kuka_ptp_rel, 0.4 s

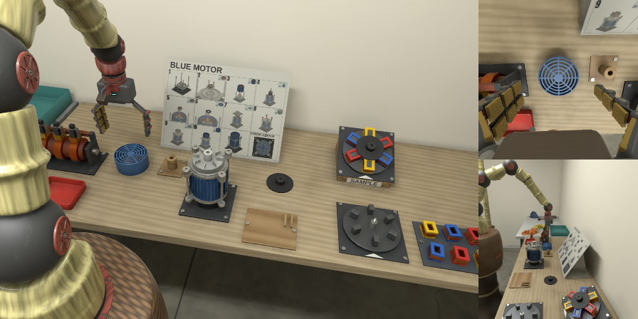R joints -34 21 32 86 0 41 12, 518 332 935, 0 -1 -100, 39 -92 0, 126. Torso joints 264. Base. Camera -72 -399 1614, 66 36 -66, 51 -86 4

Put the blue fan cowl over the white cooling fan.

PTP_REL {A1 0.05, A2 2.38, A3 1.33, A4 -0.77, A5 0.23, A6 -3.11, A7 0.15}
